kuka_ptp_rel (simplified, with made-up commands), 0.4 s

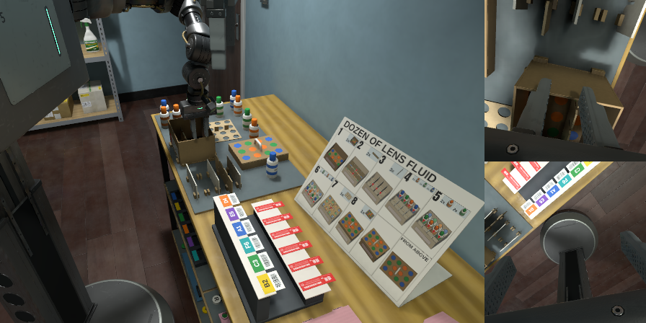R joints 151 -3 -146 91 -28 59 -173, 521 -83 562, 0 0 -100, 0 -100 0, 110. L joints 82 56 -116 122 -64 -21 -91, 369 359 137, 0 0 -100, -89 -45 0, 30. Torso joints 888. Base. Camera 599 -632 730, -7 81 -58, 100 9 1

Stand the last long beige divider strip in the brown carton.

R: PTP_REL {A1 -0.14, A2 0.03, A3 -0.05, A4 0.04, A5 0.03, A6 -0.15, A7 -0.02}
L: PTP_REL {A1 0.38, A2 -13.59, A3 2.01, A4 -11.50, A5 -0.34, A6 5.68, A7 3.99}
SET_torso({t1 1.0})
